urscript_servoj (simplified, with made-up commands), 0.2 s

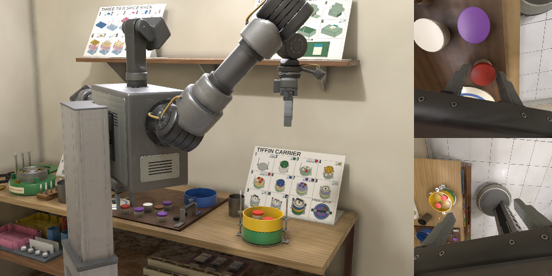R joints 151 34 -121 118 -75 46 -154, 414 -263 515, 0 0 -100, -64 -77 0, 110. L joints 71 96 -126 119 -39 -22 21, 180 544 44, 0 0 -100, -99 -16 0, 54. Torso joints 812. Camera -431 -1314 715, 47 86 -19, 88 -48 0
right: servoj([2.6394, 0.6018, -2.1085, 2.0572, -1.3028, 0.8092, -2.6859])
right: rq_move(0)
left: servoj([1.2469, 1.6705, -2.2004, 2.0800, -0.6734, -0.3803, 0.3719])
left: rq_move(130)
set_torso([0.812])

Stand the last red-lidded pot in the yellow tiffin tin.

right: servoj([2.6383, 0.6015, -2.1090, 2.0568, -1.3026, 0.8089, -2.6864])
left: servoj([1.2456, 1.6667, -2.2040, 2.0795, -0.6686, -0.3820, 0.3734])
